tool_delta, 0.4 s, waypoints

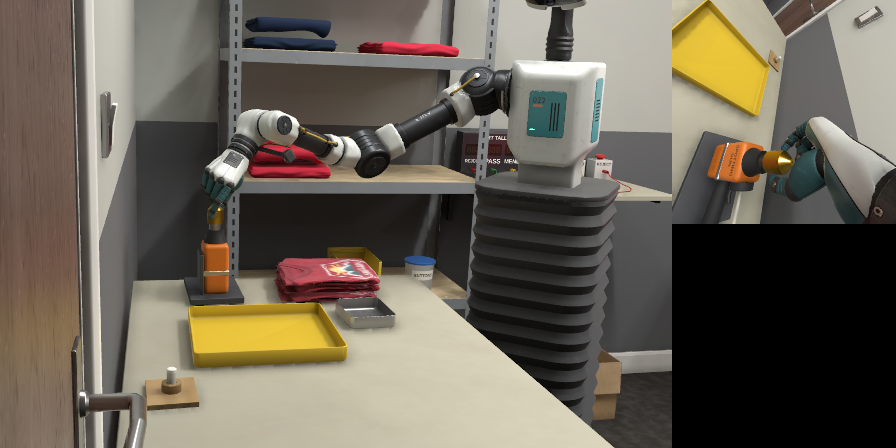R -255 337 1718, -38 92 6, -16 0 -99, 26, tips 14 18 124, 15 72 125, 7 45 63, -10 43 56, -22 42 51. Base. Camera 539, 1 20 98, 100 -4 0

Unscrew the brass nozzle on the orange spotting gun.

R497501501521530582501t500499500i500502500m499499510r500498507l500498506 B500500500
